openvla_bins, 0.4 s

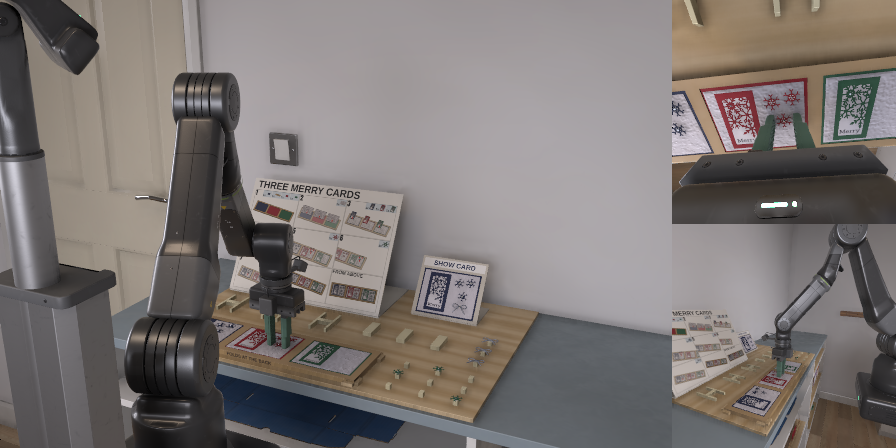R -123 250 1627, 1 95 30, 88 13 -45, 26. Base. Camera 756, -2 -95 -30

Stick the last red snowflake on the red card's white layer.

128 123 126 128 128 128 0 128 128 128
